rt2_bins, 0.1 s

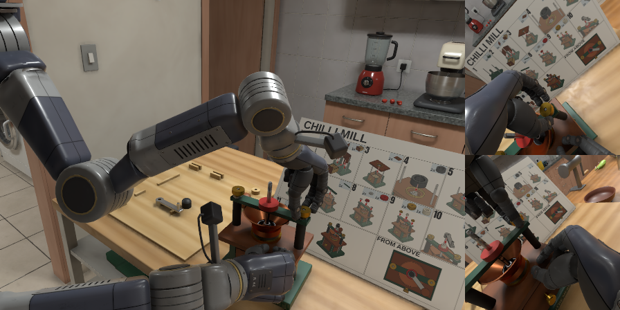R 512 -36 988, 44 80 -41, 88 -48 1, 0, tips 19 34 124, 17 55 124, 6 44 73, -10 40 64, -21 40 58. L 572 -29 1064, 0 -1 -100, -91 -42 1, 25, tips 14 -27 124, 24 -67 126, 6 -66 125, -10 -41 62, -21 -39 57. Base. Camera 269 -473 1392, 31 86 -40, 94 -33 3

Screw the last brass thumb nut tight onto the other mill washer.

0 128 128 128 128 128 128 246 128 128 128 128 128 128 128 128 128 128 128 128 128 128 128 128 128 128 128 128 152 221 128 125 127 127 129 128 128 130 128 128 128 126 128 127 125 128 128 128
